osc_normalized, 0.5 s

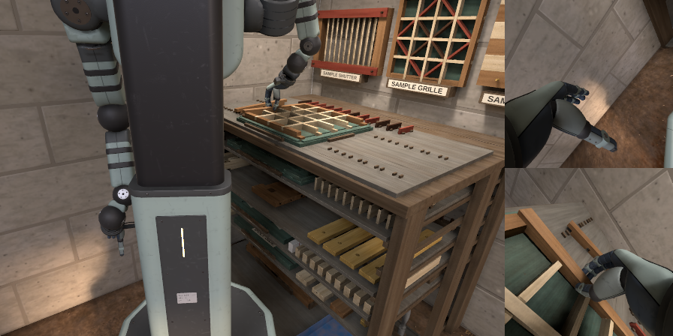R 455 -282 882, 6 1 -100, 85 52 5, 13, tips 13 28 104, 19 53 105, 5 53 105, -8 36 47. L 155 257 490, 7 3 -100, -90 -42 -8, 81, tips 13 10 103, 18 -89 104, 3 -89 105, -11 -90 102. Base. Camera -739 -89 1150, 91 -9 -40, -9 -100 3

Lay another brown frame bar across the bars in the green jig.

[0.008, -0.006, 0.021, -0.002, 0.007, 0.000, 0.99, -0.006, -0.025, 0.012, 0.002, 0.012, 0.004, 0.003, 0.014, 0.007, 0.000, 0.000, 0.000, 0.000, 0.000, 0.000, 0.000, 0.000, 0.000, -1.00, 0.000, 0.000, 0.000, 0.000, 0.000, 0.000, 0.000, 0.000, 0.000, 0.000, 0.000, 0.000, 0.000, 0.000, 0.000]
